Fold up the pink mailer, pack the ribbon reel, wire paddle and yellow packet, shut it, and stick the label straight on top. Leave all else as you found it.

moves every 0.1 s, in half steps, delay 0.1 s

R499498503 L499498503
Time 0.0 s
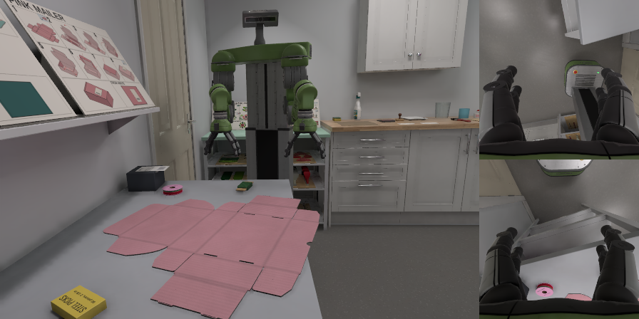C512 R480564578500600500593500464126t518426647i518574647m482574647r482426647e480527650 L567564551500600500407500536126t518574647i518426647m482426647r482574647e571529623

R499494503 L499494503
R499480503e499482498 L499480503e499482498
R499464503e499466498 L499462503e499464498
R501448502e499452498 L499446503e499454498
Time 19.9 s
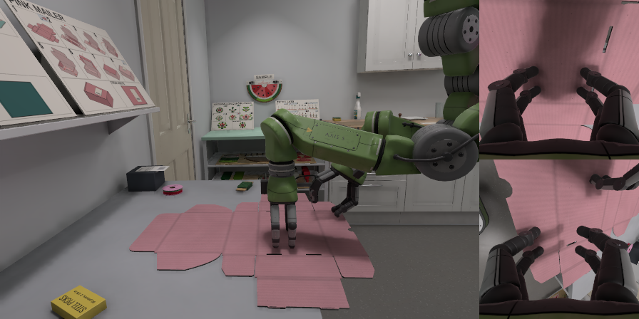C512 R563578444445583500417445509056t519464646i518535646m482535646r482465646e665537474 L526584414500600500493500400064t518540647i518460647m482461647r482539647e598530386

R519550469 L502510499m500499500
R465544483498498501500
R457508492496498498500
R480468497495498491500 Lm500498500
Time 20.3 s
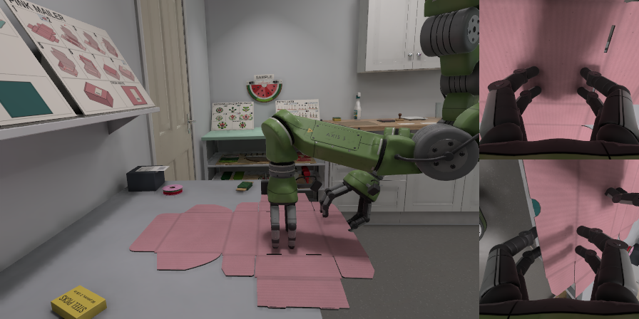C512 R565586439441581499419442510056t519464646i518535646m482535646r482465646e668538480 L526584415499600500493500400063t518540647i518461646m482461646r482540646e597530386

R489442501491498489500
R481436504488498484500t500502500
R468442504484498477500t500504500 Li500499501
R457450506481496470500
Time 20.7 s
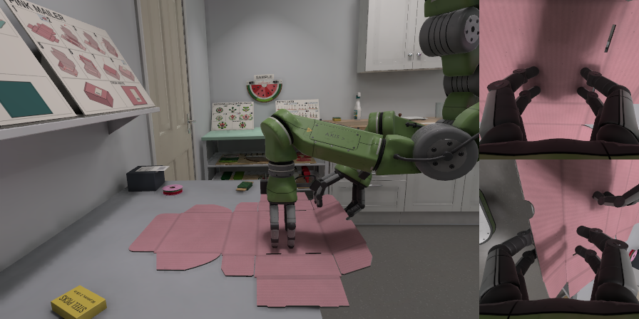C512 R562577439449586493414450512059t519460647i518535646m482535646r482465646e664537475 L526583415500600501493501400064t518541647i518461646m482460646r482540647e597530387

R449462504483494466500t500506500 Lt500499500i500498501
R445470504489494465500t500507499
R445480504495494466500t500504499i500498500m500498500r500502500
R446486503496494468500t500506499i500492499m500492499r500510499
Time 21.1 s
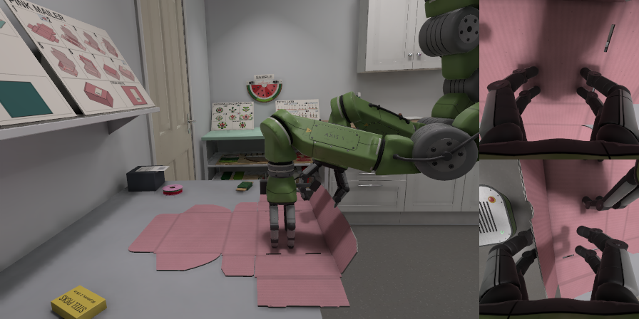C512 R552571440470594483405472512058t518461647i518535646m482535646r482463646e646535467 L526584415500600501494501400064t518540647i518460646m482460646r482539646e597530387

R448492502496496477500t500510498i500485497m500485497r500517497 Li500499501r500501500
R453496502497496483500t500511498i500486497m500486497r500518496
R456504500499498487500t500509499i500491499m500491499r500514498
R459510500500498488500i500498501m500498501r500509499 Li500500501r500501501
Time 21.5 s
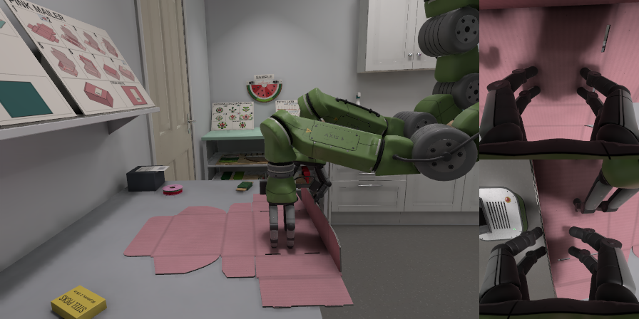C512 R543571440487597480401488509037t518469645i518522644m482522644r482472645e627529464 L525584415499600501494501400065t518540647i518459646m482460646r482540646e597530386

R461516499499498489500t500501501i500502502m500502502r500505500
R464516502499498489500t500498501i500504502m500504502r500503501
R469500506499498494500i500505501m500505501r500501500 Li500501501
R472478511i500508501m500508501r500498500e466488501
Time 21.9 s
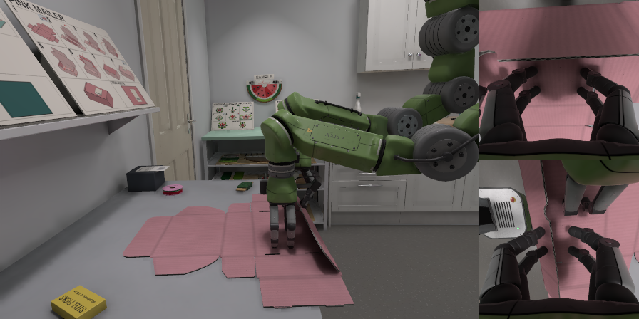C512 R536574441495598480400497508037t518470646i518523646m482523646r482471646e615526463 L526584415499600501493501400065t518540647i518458647m482460646r482540647e597530386

R480456514498500501500t500494500i500512501m500512501r500494500e477486504 Li500502501
R490446515497500502500r500495500
R502448512t500495500r500496500
R510460510t500498500 Li500502500
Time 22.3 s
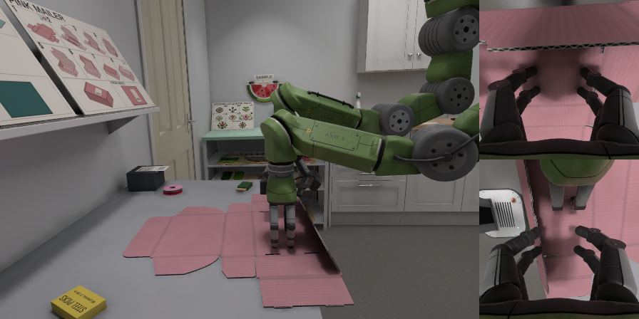C512 R532565443495597478400496508053t518465646i518534647m482534647r482461647e610522464 L526584415499600501493501400065t518540647i518459647m482460646r482540647e597530386

R508476507r500502499 Li500503500
Rr500503500
R502498499
hold
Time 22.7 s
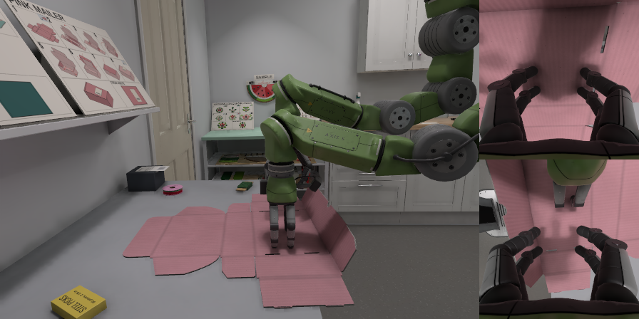C512 R533561445495597478400496508056t518464646i518535647m482535647r482463647e611520465 L526584415499600501493501400065t518540647i518459647m482460646r482540647e597530386

Li500503500
R502502499502498499500t500498500i500504500m500504500r500497500 L505504493t500502500i500501500m500498500r500503500
R496518500506492499500t500492500i500509500m500509500r500492500 L495472475502500499500
R491536500512486500500t500487500i500514500m500514500r500486500 L480438456505496502500e486490480
R501558497518488499500t500483500i500517500m500517500r500483500e490512494 L460430445524488510500i500499500r500501500e484496463
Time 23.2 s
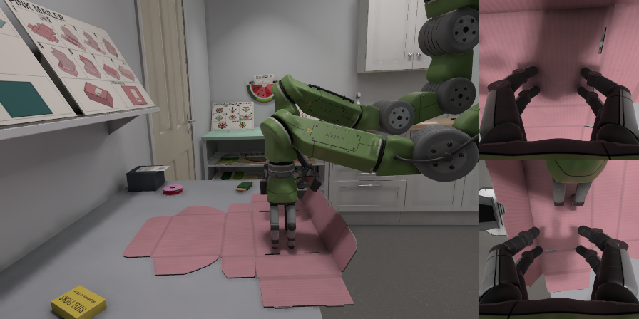C512 R533562445496598479400497505062t518461646i518539647m482539647r482461647e610521464 L526583413500600501493501400066t518541647i518459647m482459646r482542647e597530386

R513570495523494501500t500486500i500515500m500515500r500485500 L449452442538480515500
R518570492523498501500 L444470442548476519500r500499500
R514564492522500502500 L444480446550476520500
R507546496514500497500e494524490 L444484449550474520500e502506467
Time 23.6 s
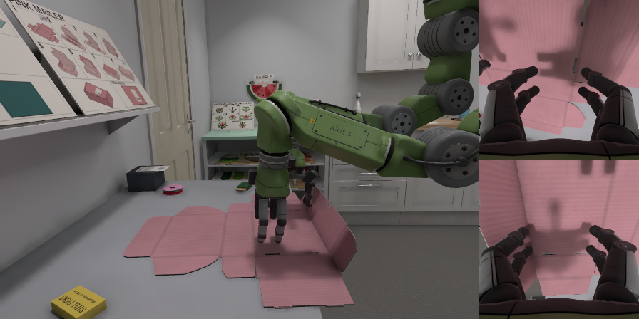C512 R534576444497600493400497499098t518443647i518557647m482557647r482443647e611525461 L515572403489597523504524403067t518541647i518459647m482458646r482543647e596530376

R502528499507500496500 L442484450550474520500
R498514501503500501500 L443484452550474520500
R498508501500500509500 L444486454551474522500
R500502500500500516500 L444484454551474522500
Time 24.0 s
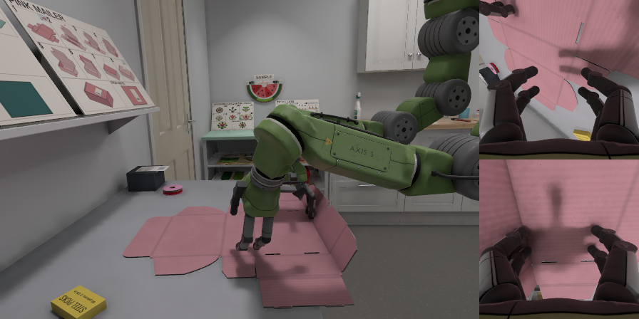C512 R534583444499600500400499499100t518442647i518558647m482558647r482442647e611528460 L503568393471581552515557419067t518542647i518459647m482458646r482542647e597532366

R501498502500500521500 L446486453551474522500
R503500501500500521500 L445488455550474520500
R501500502500500521500r500503500 L446496457548474519500
R498500501499500519500 L458532466538480515500
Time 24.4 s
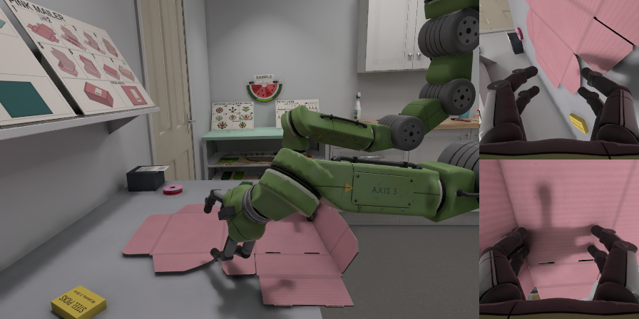C512 R534583444487599501401487499100t518442647i518558647m482558647r482439646e617531461 L490564384450553569517584448067t518542647i518459647m482458646r482542647e597533358

R498498501498500517500r500505501 L475566480526486510500
Rr500507501 L490556494513492507500
R501500502498500505500r500508502 L498524501
Rr500509502
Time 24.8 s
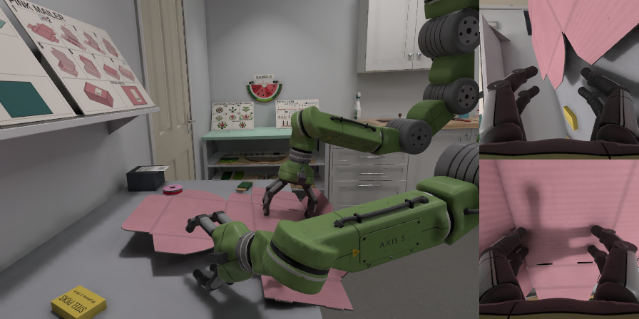C512 R533582444477597500403477499100t518442646i518558647m482558647r482437645e622534461 L484572378439534572514594468067t518542647i518459647m482458646r482542647e594533355

Rr500509502
R501502502499500503500r500510502
Rr500511502
Rr500511502 L500500504
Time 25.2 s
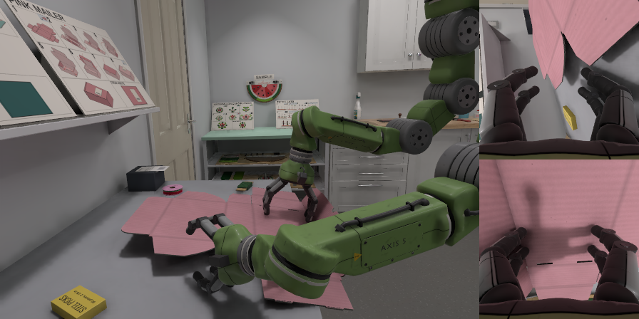C512 R533582444477597500403477499100t518442646i518558647m482558647r482438646e622534461 L484573378439534572514594468067t518542647i518459647m482458646r482542647e594533355

Rr500511502 L500500504
Rr500511502 L500500504
Rr500511502
Rr500512502
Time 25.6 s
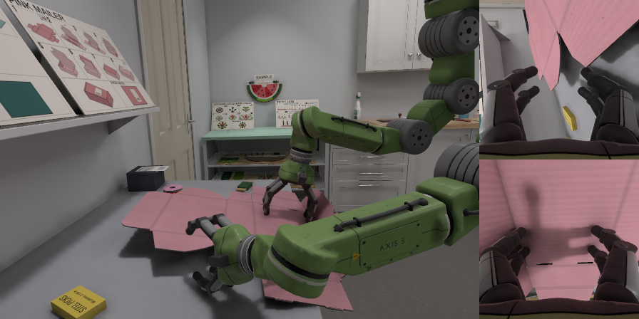C512 R533582444477597500403477499100t518442646i518558647m482558647r482440646e622534461 L483573379439534572514594468067t518542647i518459647m482458646r482542647e594533355

hold
L490500515t500495500i500505500m500505500r500495500
Rr500511501 L468500541
L452498562t500495500i500505500m500505500r500495500
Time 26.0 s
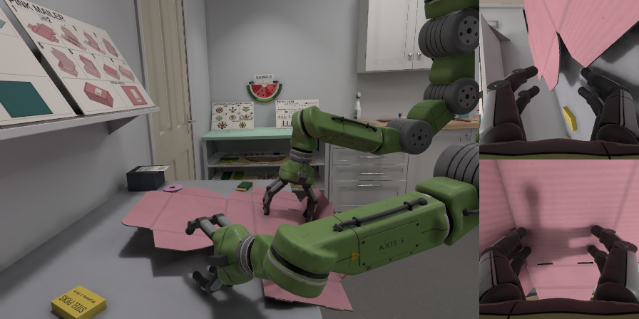C512 R533582444477597500403477499100t518442646i518558647m482558647r482442647e622534461 L483573379439534572514594468065t518541647i518459647m482459646r482541647e593533355

L448498566t500495500i500505500m500505500r500495500
L455498555t500495500i500505500m500505500r500495500
Rr500509501 L469498538t500495500i500505500m500505500r500495500
R498504501499500498500 L487490521493506504500t500495500i500505500m500505500r500495500
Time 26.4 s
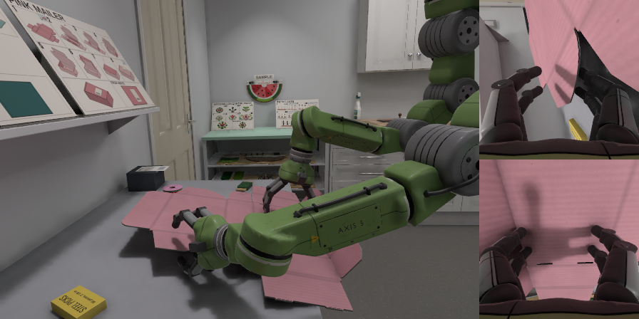C512 R533582444477597500403477499100t518442646i518558647m482558647r482443647e622534461 L473573391439534572514594468052t518534647i518466647m482465646r482535647e582525359

R494508501499500487500r500509501 L502474508482518513500t500495500i500505500m500505500r500495500
R491508500499500478500r500508501 L513454502469530522500t500495500i500506500m500505500r500495500
R491508500499500473500 L521444500461540529500t500499500i500506500m500505500r500495500
R492510502499500473500r500505501 L528436500457546534500t500501500i500506500m500505500r500495500
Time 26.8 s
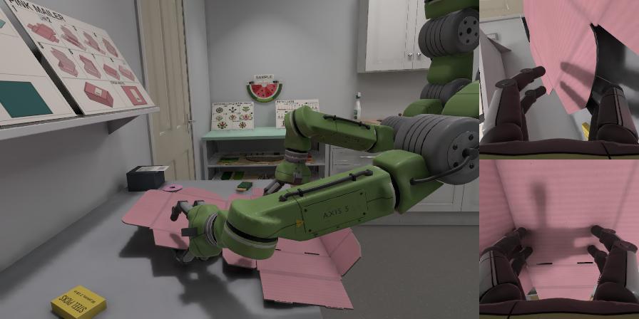C512 R533583444486599501401486500100t518442646i518558647m482558647r482445647e616531460 L472569394444538574502590456041t518528647i518471647m482471646r482529647e580523359

R492510502499500473500r500503501 L534432499454552537500i500506500m500505500r500495500
R497510502499500478500r500501501 L539432501456558541500i500506500m500505500r500495500
Rr500498500 L545432502461562541500i500506500m500505500r500495500
Ri500504500r500494499 L550434504464566541500i500506500m500505501r500499500
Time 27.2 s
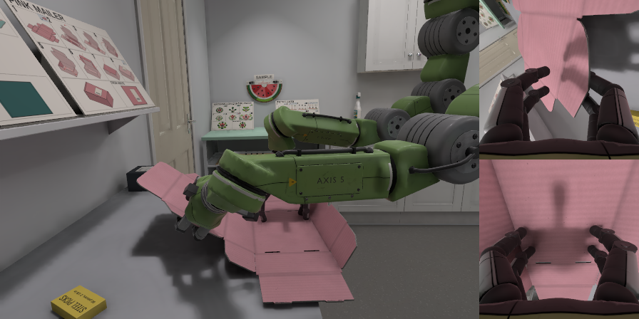C512 R531583444502600500400502500098t518442647i518556647m482558647r482449648e605525459 L479557394460549577462568437036t518531647i518479647m482476646r482524647e580521359

Rr500494499 L556438505466568542500i500506499m500505500
Ri500504500r500495499 L559446510471566542500i500506500m500505500
Ri500504500 L561456518478560538500i500505500m500506500
Ri500505500m500499500 L562464525483556535500i500505500m500505500
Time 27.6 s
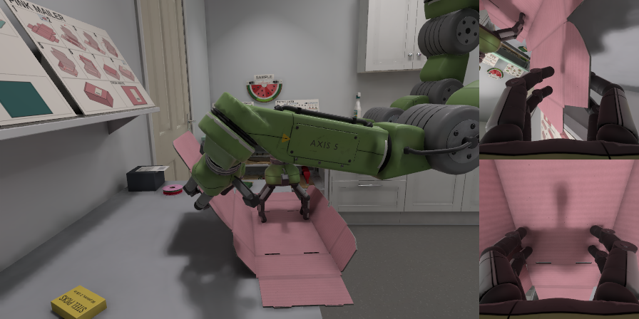C512 R531584444503600500400503500098t518442647i518556647m482559647r482443647e605525459 L490546395479559578421537451029t518531647i518485647m482482647r482525647e578518359

Ri500505499 L562472529488552532500i500505500m500506500
L559480531492546527500i500505500m500506500
Ri500505499m500498500 L553486530495540524500i500505500m500506500
Ri500503500 L546490525497534520500i500505500m500506500
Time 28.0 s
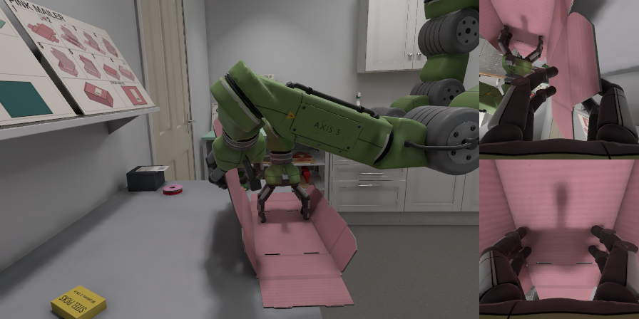C512 R531584444503600500400503500101t518442646i518559646m482559646r482442647e605525459 L502540400492563577403512480023t518530647i518491647m482489647r482526647e581520361

Ri500498500 L538494518497526515500t500499499i500501499m500502499r500497499
L527496512499516510500t500489497i500513493m500513493r500483495
R504504502500500496500 L520496507t500480494i500524485m500524485r500471488
Ri500498501 L514498504t500476491i500529480m500529480r500465483
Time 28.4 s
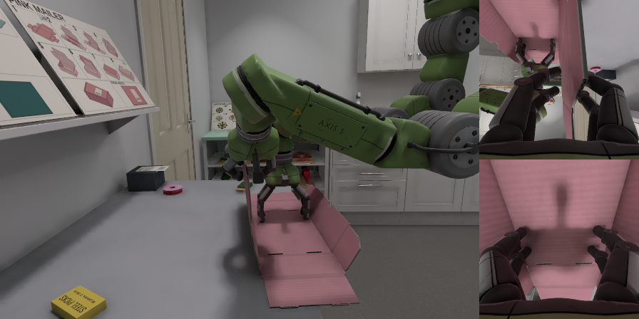C512 R531584444503600500400503500102t518442646i518560646m482558646r482442647e605525459 L510539404499565576400500498014t518527646i518497645m482495645r482523646e584521363

L507498501i500523484m500521486r500471485
Lt500487494
hold
hold
Rm500501501
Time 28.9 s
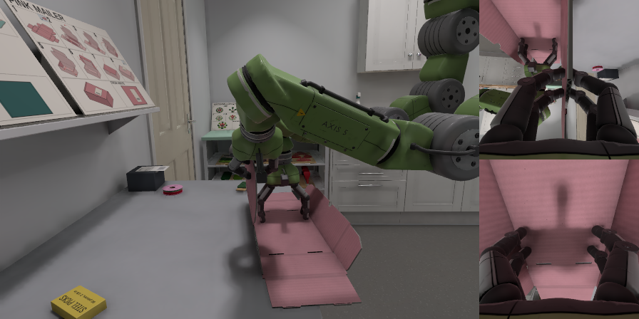C512 R531584444504600500400504500101t518442646i518559646m482557646r482442647e604525459 L511539404499564577400500499000t518517643i518503642m482504641r482517645e585522364

R506506503
R510508501501504497500i500498501 L502498503500504500500
R514508501500508496500i500498500 L500498504500506500500
R519508501500510496500 L499498507500508500500
R522508502500512496500i500497500 L500498509500508500500
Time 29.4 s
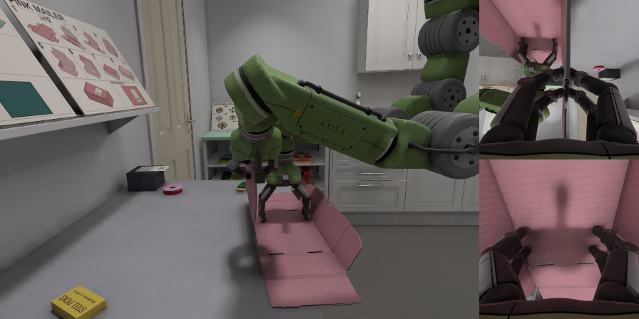C512 R532584443503600500400503503101t518442646i518559647m482560647r482442647e605525459 L511539404501564577400501501000t518516643i518503642m482504641r482517645e584521364

R523508501500512496500 L501498511501510502500
R522508499500512496500i500497501m500496501 L500498509501510502500
R518508499500510496500i500496501 L499498507498508501500
R516508500m500495500 L501498506498506501500
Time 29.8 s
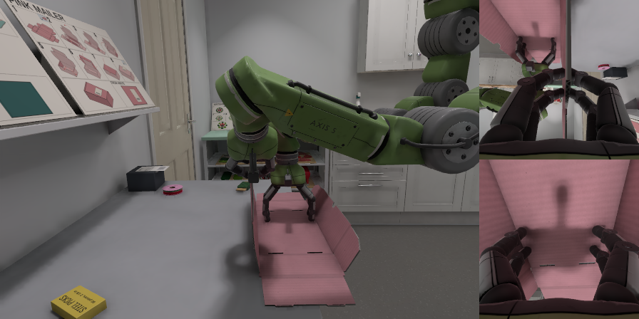C512 R535584443503600500401503511102t518442646i518560646m482562646r482442647e608526459 L510539406506564577400501507000t518516643i518503642m482504641r482517645e582520364

R512508500499504494500m500494500
Ri500496501m500494500
hold
Ri500495501m500496501
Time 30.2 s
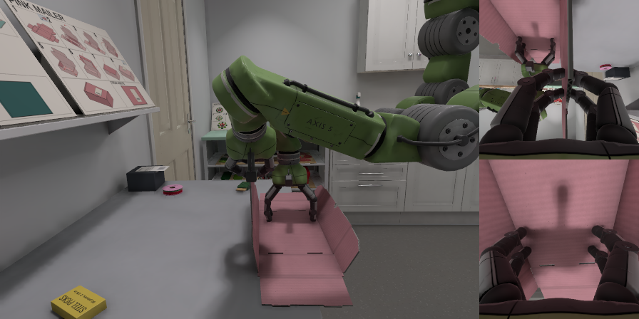C512 R536584443503600500401503513101t518442646i518559646m482557646r482442647e609526459 L510539406507564576400501508000t518516643i518503642m482504641r482517645e581519364

L504498502
L513502502
R508504507496500498500m500498501 L522508502
R511484528484498500500 L523510501
R511462556469496502500 L519510501
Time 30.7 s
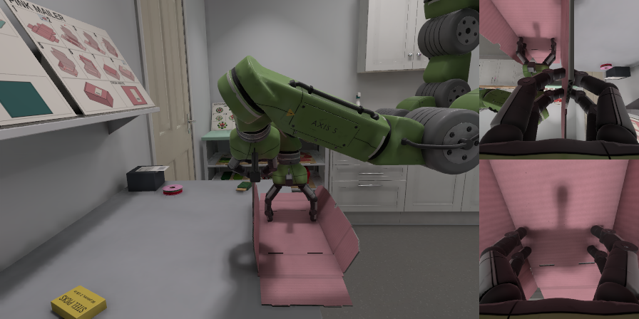C512 R536583443503600498401503513098t518442646i518556647m482557647r482442647e610526460 L512539406506564576400500508000t518517643i518504642m482504641r482517644e582520365

R505458573455494505500i500501500m500501500
R501474580447494507500i500503500
R500488581443494509500
R499492579443496509500
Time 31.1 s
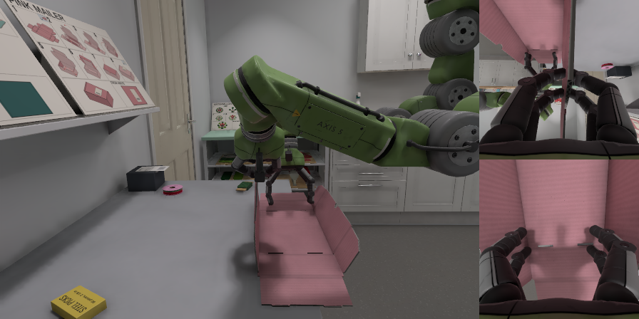C512 R537577457499594466400502508098t518442647i518556647m482557647r482442647e614526469 L514539406506564576400499509000t518517643i518504641m482504641r482517644e584521364

R501496575442498507500m500501500
R503498574442502507500e477498566 L505510502e498498501
R505502570441504506500
R507504569443506505500
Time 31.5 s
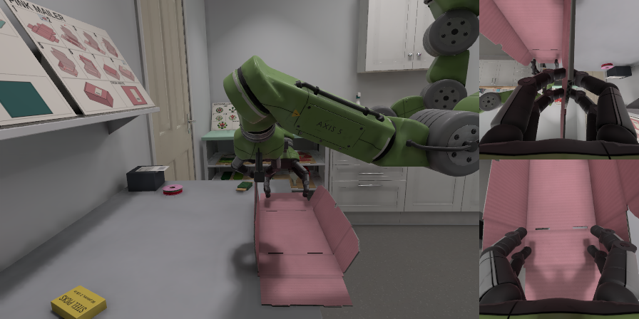C512 R537576471495573432400500507099t518442646i518557647m482557647r482442647e612526482 L514539406506564576400499509000t518517643i518504641m482504641r482517644e584521364

R508504567444510506500
R510504563446516510500
R515506558450526510500
R518506552457530508500
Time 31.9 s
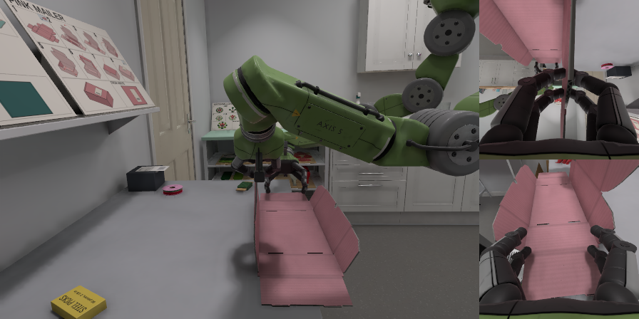C512 R538576484485540410401499516099t518442646i518557647m482557647r482442647e606523497 L514539406506564576400499508000t518517643i518504641m482504641r482517644e584521364

R513502532473522506500
Li500520486m500520485
hold
R501500497
